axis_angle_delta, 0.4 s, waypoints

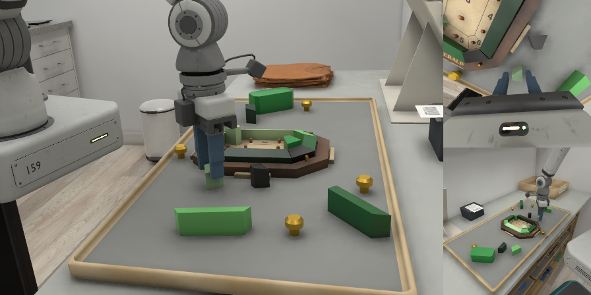R 452 74 51, 0 0 -100, 84 -54 0, 36. Camera 832 -497 340, -50 79 -35, 86 51 -7

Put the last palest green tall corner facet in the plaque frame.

position: 0.0 0.0 0.0; rotation: 0.30 -0.95 -0.13 0.1; gripper: 0.0
